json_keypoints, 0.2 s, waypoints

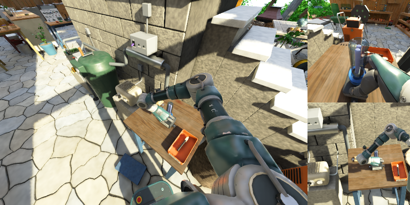R 485 -257 83, 21 -52 -83, -93 -37 0, 74, tips 15 2 124, 23 91 126, 7 91 126, -10 40 66, -21 39 60. Base. Camera 129 -28 687, 63 -21 -75, -32 -95 0
{"arm": {"points": [460.1, -194.4, 182.7, 528.4, -239.2, 82.9, 441.2, -274.1, 83.2], "thumb": [15.0, 2.2, 124.5], "index": [23.1, 91.4, 125.9], "middle": [6.5, 90.9, 125.7], "ring": [-10.0, 40.1, 66.1], "little": [-21.0, 38.7, 59.7]}, "base": [0.0, 0.0, 0.000]}

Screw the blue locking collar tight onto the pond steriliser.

{"arm": {"points": [439.1, -207.6, 182.4, 518.5, -226.9, 82.7, 447.9, -289.1, 82.9], "thumb": [14.3, 1.8, 124.4], "index": [23.1, 91.3, 125.9], "middle": [6.5, 90.7, 125.7], "ring": [-10.0, 40.0, 65.9], "little": [-20.7, 38.6, 59.7]}, "base": [-0.1, 0.1, 0.000]}
